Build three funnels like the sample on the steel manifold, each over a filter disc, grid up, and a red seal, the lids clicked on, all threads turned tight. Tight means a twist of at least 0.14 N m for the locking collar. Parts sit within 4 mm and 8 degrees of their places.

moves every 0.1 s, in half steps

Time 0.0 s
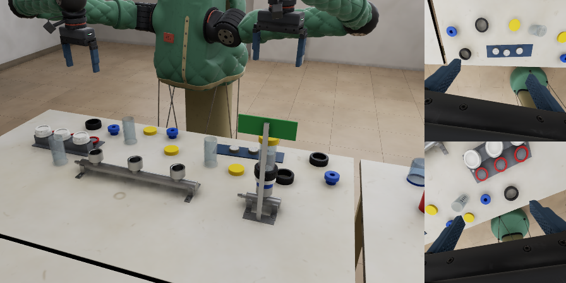C528 R399589543500600500413500550110e318551639 L548568494500600500413500550110e631552581

R500498504 L500496504
B500503502
B501509506
B501519511
B502528516
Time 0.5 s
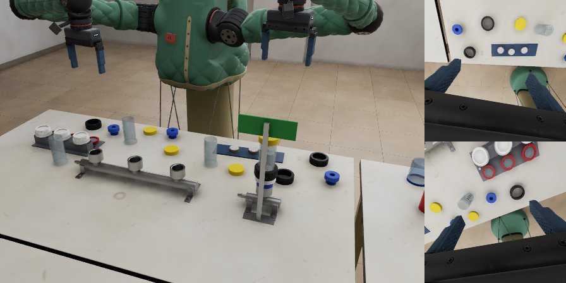C528 R407589539500600500412500548110e323551634 L557568493500600500412500548110e637553582

B502536521
R502496500 B502542525
B502547528
B503548529
B503549530
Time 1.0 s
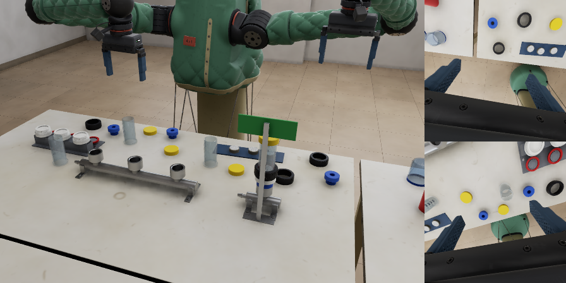C528 R443589520500600500408500539110e348551609 L597568489500600500408500539110e665553585

B502546527
B502541524
B502534521
B501526516
B501516510
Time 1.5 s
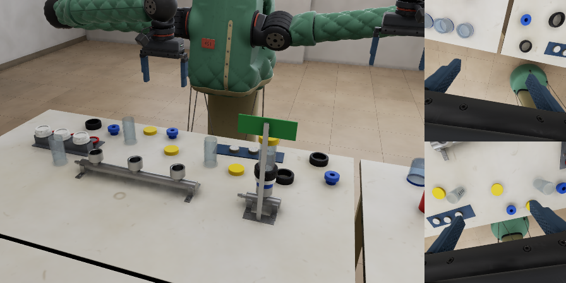C528 R471589509500600500405500533110e372551589 L627568488500600500405500532110e691552589

hold
hold
hold
hold
hold
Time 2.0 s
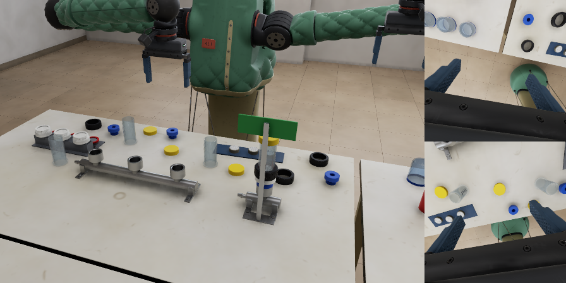C528 R472589508500600500405500532110e375551587 L628568489500600500405500532110e693552590

R502498502 L504500503
R497508504e507516493 L497506504e493500491
R495522503e507530493 L495518503e493514491
R495536503e509546491 L495534503e493530493
R498546502e509554491 L500546502e495540493
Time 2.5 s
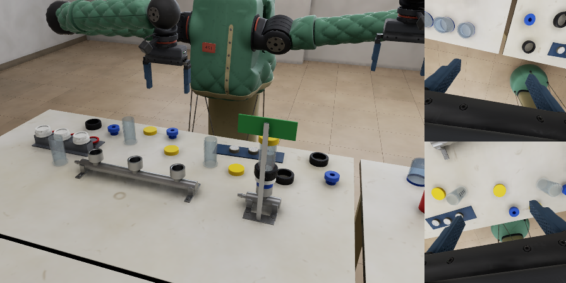C528 R472595508500600500405500532110e374555587 L628574489500600500405500532110e693557590

R500556502e508560489 L500556502e497546493
R502548502e507552491 L499548504e497540493
R499538504e507546491 L499536504e495532493
R497534504e507544493 L499532506e495530493
R497534504e509544491 L497532504e493530493
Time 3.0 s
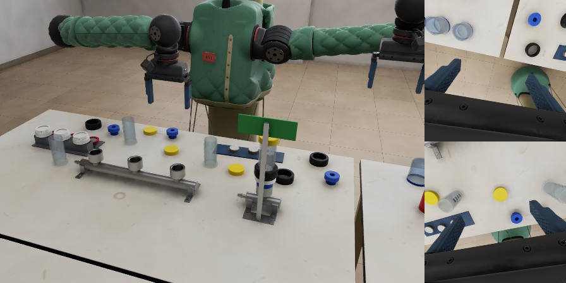C528 R472607508500600500405500532110e374567587 L628586489500600500405500532110e693568590

R500540502e509548491 L497538504e493534493
R500542502e509552491 L500542502e493538493
R500546502e507556491 L500546502e495542493
R500540502e507552491 L500540502e495538493
R497532504e509544493 L497530504e493530493
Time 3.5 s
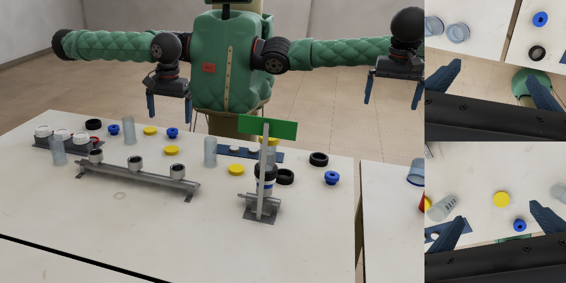C528 R472618508500600500405500532110e375579587 L628597488500600500405500532110e693580590

R497518504e509532493 L497516504e493520493
hold
hold
hold
hold
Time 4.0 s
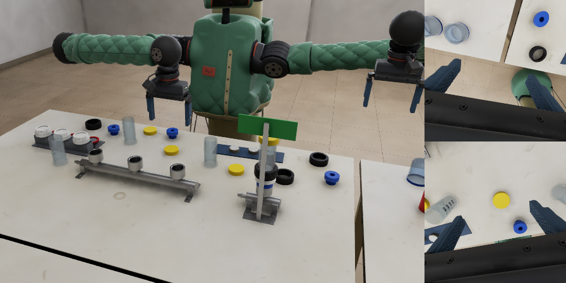C528 R472620508500600500405500532110e375582587 L628599489500600500405500532110e693583590

hold
E493500
E470498
L499496504 E439497
E411495
E401495
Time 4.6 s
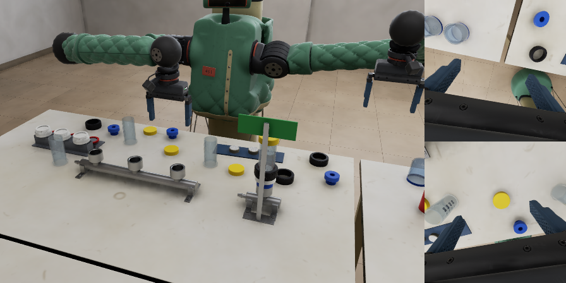C528 R472620508500600500405500532110e375582587 L628599489500600500405500532110e693583590

E415495
hold
hold
hold
hold
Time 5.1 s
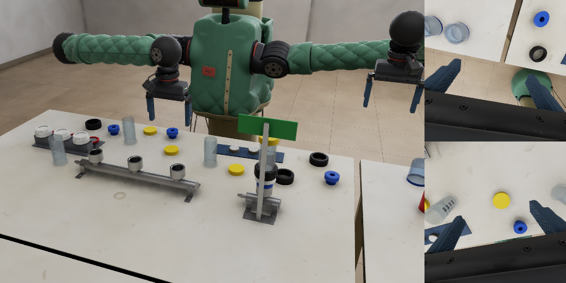C528 R472620508500600500405500532110e375582587 L628599489500600500405500532110e693583590

hold
hold
hold
R482498515500500500460 L484512497500500500460
R462500530500500500460 L467528490500500500460e485494473
R435500545499500498460 L447548482500500500460
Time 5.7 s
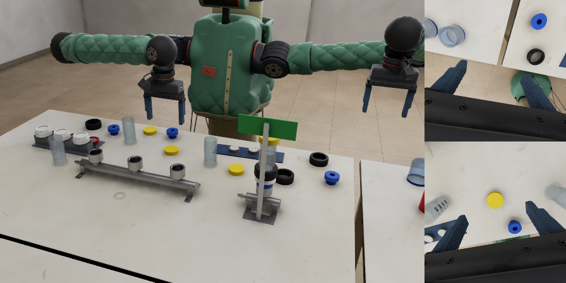C528 R467620512500600500405500532087e371582590 L624603487500600500405500532080e692583588

R420502557499500498464 L433560476500500500471
R408502565500500500500 L423572471
R405504568e432512574 L420576468
R402504571 L419582466498500501500
R398504574 L419580466
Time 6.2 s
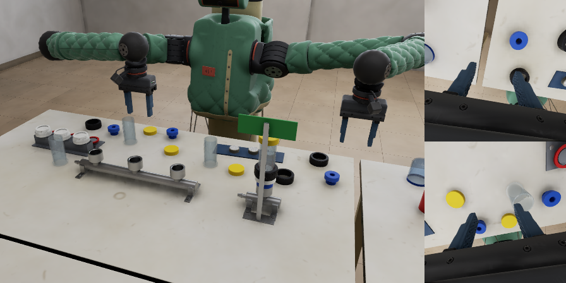C528 R444622528500600500405500532062e352586610 L604623478500600500405500532062e685578578

R402504571 L427568472
R400504572e441518594 L437560475e459506442
R402506571e446518596 L454544482e471526451
R409514567e451524592 L468530487e476524461
R429538551e465532571 L484514495e485516475
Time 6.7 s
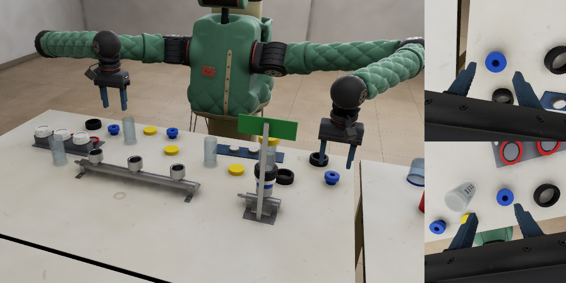C528 R419625545500600500405500532062e337590635 L591636473500600500405500532062e677579567

R458560531 Le489504485
R482560515
R495544504
R498522501
hold
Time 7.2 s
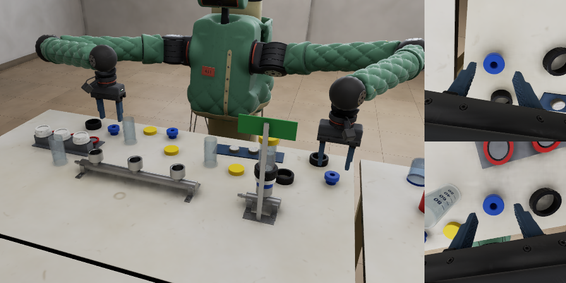C528 R415636548500600500405500532062e333596642 L591637473500600500405500532062e677580566

hold
hold
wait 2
R501496502 L499494503
L501492504
R501496504
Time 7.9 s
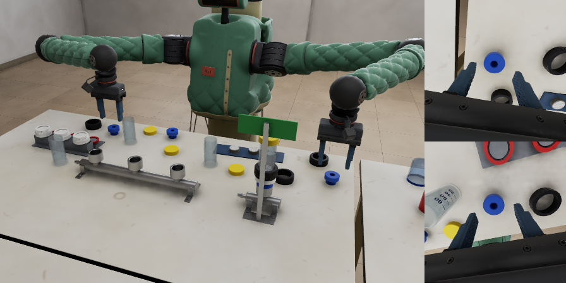C528 R416636548500600500405500532062e333596642 L591636473500600500405500532062e677580566

hold
hold
hold
R500514500 L499512503
R502530499 L499530503
R502542499 L501540502
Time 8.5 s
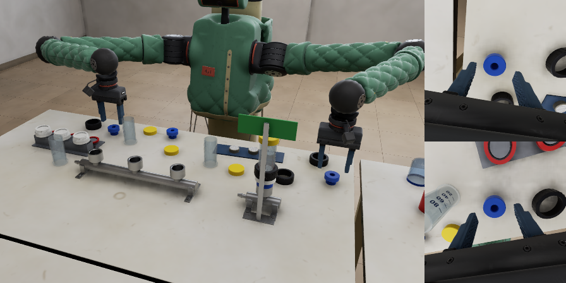C528 R416640547500600500405500532062e333598642 L591640473500600500405500532062e677581566

R500538500 L501538502
R499530503 L499528503e493520485
R499518504 L499516503e493520485
L499506503
R499500503
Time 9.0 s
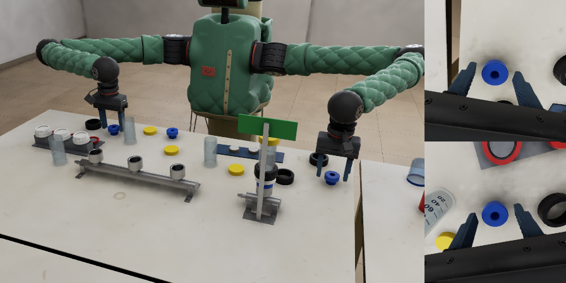C528 R416646547500600500405500532062e333601642 L592646473500600500405500532062e678586566

hold
hold
R501498502498500501467 L499498503500500500467
hold
hold
hold
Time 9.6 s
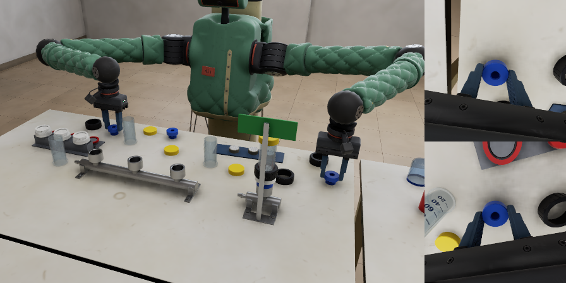C528 R416646547500600500405500532040e333601642 L592646473500600500405500532040e678586566

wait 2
R498494501 L499492503
R498476501 L499474503
R499454498 L492452503
R501430485e511468477 L468434500
R500416464 L439428495
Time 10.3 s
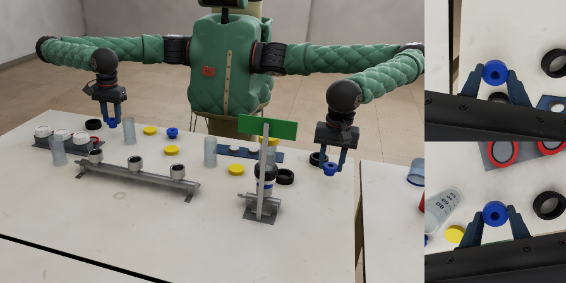C528 R417636545500600499405500532040e334597640 L588637473500600500405500532039e677584565

R502414436 L408434491e435448444
R503424415 L389444489e421446436
R505446395 L377448491e412446435
R506466386 L377448491e409452436
R507480382 L379448490e406454439
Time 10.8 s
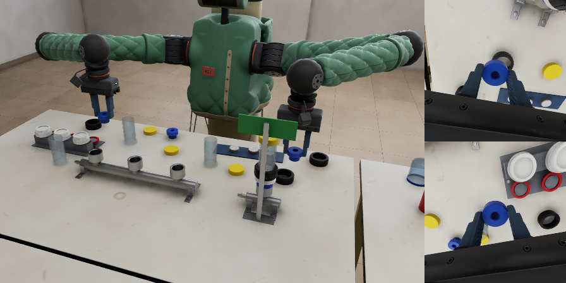C528 R418622520500600501405500532040e343589623 L559623469500600500405500532039e659570552

R507484382 L381450492e402458442
R507488382 L379450492e399464443
R505488384 L377454493e393464445
R504490393 L374468490e387470445
R503492408 L372482490e383480447
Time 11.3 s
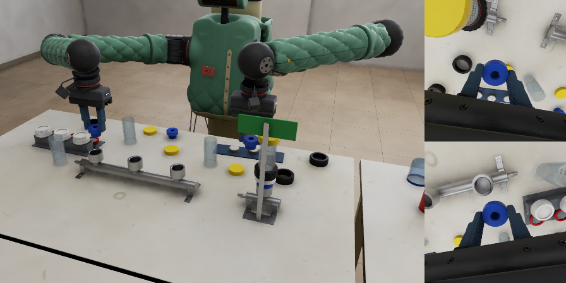C528 R419619490500600501405500532040e358586602 L528614466500600500405500532039e635560539

R503494434 L372496490e380488450
R502494455 L370504491e376496451
R499496479 L372510490e375504454
L372512490e373512456
L383512491e380514464
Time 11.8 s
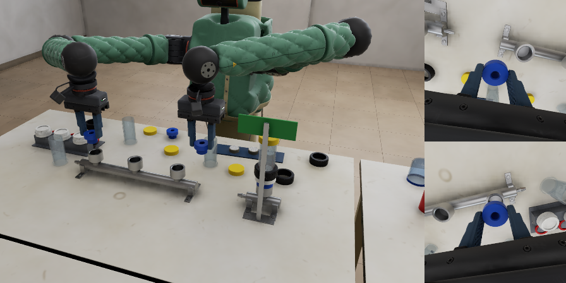C528 R420619482500600500405500532040e365585595 L495617463500600501405500532039e607557529

L401512493e393516471
L429508495e417514479
L455504498
L479498501
hold
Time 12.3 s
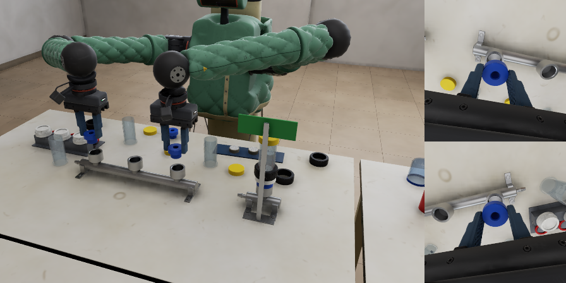C528 R420619482500600500405500532040e365585595 L481619462500600500405500532039e591557526

hold
L503498501
hold
hold
L502496499
R503496503
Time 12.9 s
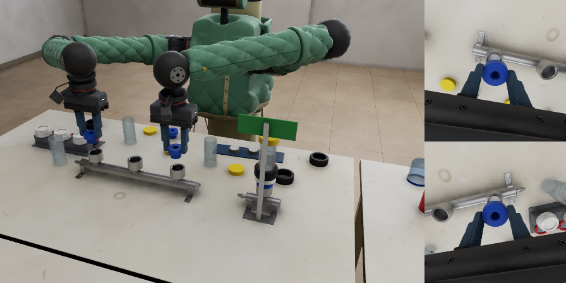C528 R419619482500600500405500532040e365585595 L481619461500600500405500532039e591557526

L503498501
R503496501
hold
hold
R502510506
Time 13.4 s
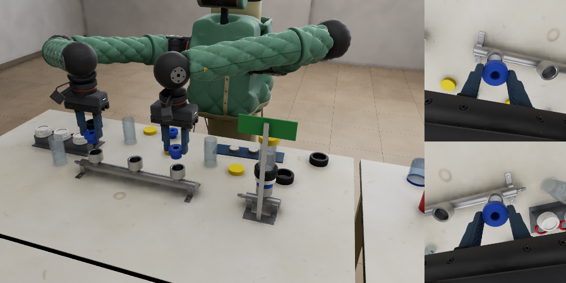C528 R420619482500600500405500532040e365585595 L481619461500600500405500532039e591558526

R503522508
R502532506501500497500
R501532502
R501532502500500500500
R501526504
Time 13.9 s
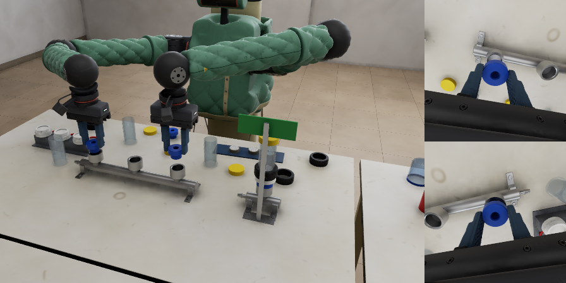C528 R420627482500600500405500532040e364589595 L481619461500600500405500532039e591558526

R501522504
R501516502
R503510501
R503506501
hold
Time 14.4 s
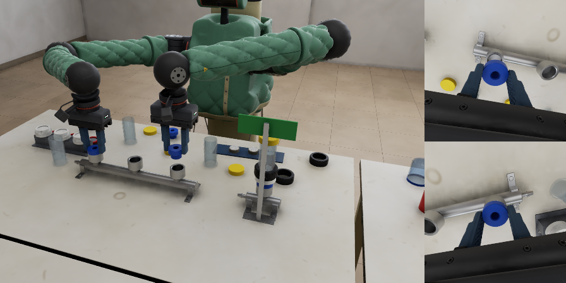C528 R420631483500600500405500532040e363592595 L481619461500600500405500532039e591558526

R501498502
hold
hold
R501498502500500500522
hold
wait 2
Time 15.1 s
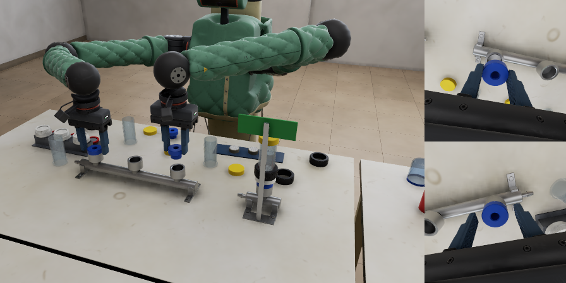C528 R420632482500600500405500532062e363592595 L481619461500600500405500532039e591558526

R501484502
R501464502
R487448513
R464444531
R436458553500500500504
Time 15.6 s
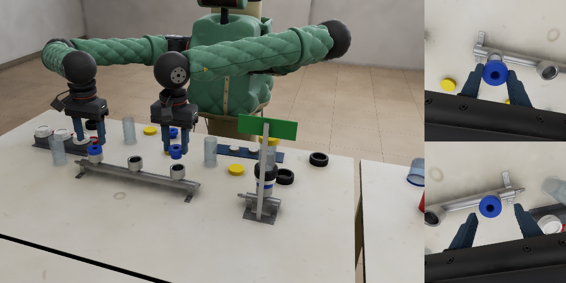C528 R417623485500600500405500532062e362588598 L481619461500600500405500532039e591557526

R414480569
R402498578e438512574
R400504578e440512579
R400504580
R401506582
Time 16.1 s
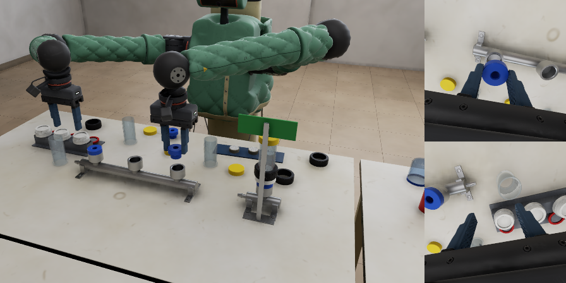C528 R393622503500600499405500532066e345589619 L481619461500600500405500532039e591558526

R402510579
R400512580
R410514572
R417514568e470518567
R438512553e479510551
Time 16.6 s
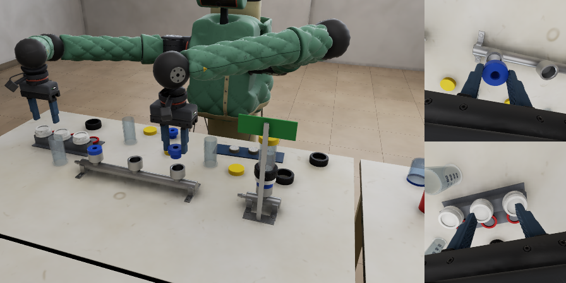C528 R369626523500600500405501532066e333594642 L481619462500600500405500532039e591558526

R458506537
R475502521
R489500510
hold
hold
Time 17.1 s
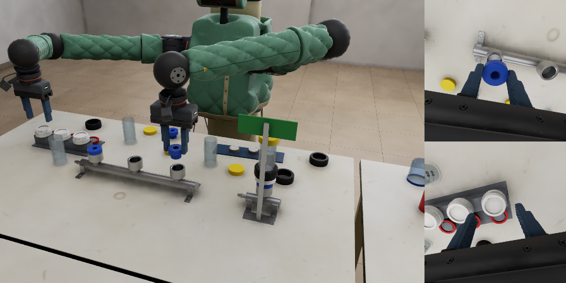C528 R362628528500600500405500532066e331595649 L481619461500600500405500532039e591558526

hold
hold
hold
R504494501
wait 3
R504510501 L506510504
